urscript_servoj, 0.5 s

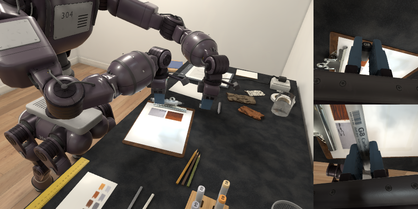R joints 72 30 -55 98 -123 97 -126, 609 -2 97, 7 3 -100, 31 -95 0, 15. L joints 87 30 -66 56 -103 84 60, 778 83 81, -4 -2 -100, 31 -95 0, 16. Torso joints 171. Camera 898 -666 530, -35 77 -54, 89 44 6
servoj([1.2501, 0.5298, -0.9611, 1.7170, -2.1434, 1.7000, -2.1949]) # right
rq_move(214) # right
servoj([1.5149, 0.5270, -1.1459, 0.9743, -1.7970, 1.4622, 1.0554]) # left
rq_move(213) # left
set_torso([0.171])

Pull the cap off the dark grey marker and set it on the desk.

servoj([1.1678, 0.6007, -0.9636, 1.7483, -2.1758, 1.6432, -2.2441]) # right
rq_move(255) # right
servoj([1.4740, 0.4297, -1.1643, 0.7414, -1.8127, 1.3498, 0.9143]) # left
rq_move(153) # left
